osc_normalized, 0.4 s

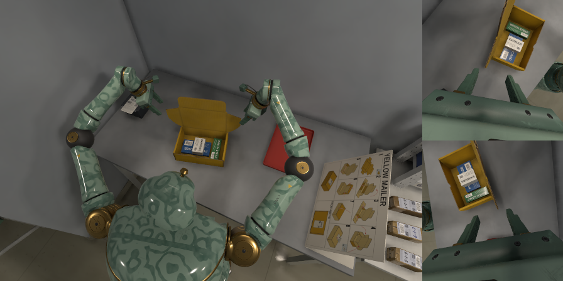R 653 -198 250, 8 38 -92, 98 -17 2, 59. L 649 196 255, 10 -39 -91, -98 -18 -3, 60. Base. Camera 57 -181 1029, 50 12 -86, 17 -98 -4

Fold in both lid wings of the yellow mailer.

[0.030, 0.106, -0.242, 0.000, 0.000, 0.000, -0.07, 0.038, -0.083, -0.248, 0.008, -0.016, -0.014, -0.09, 0.000, 0.000, 0.000]
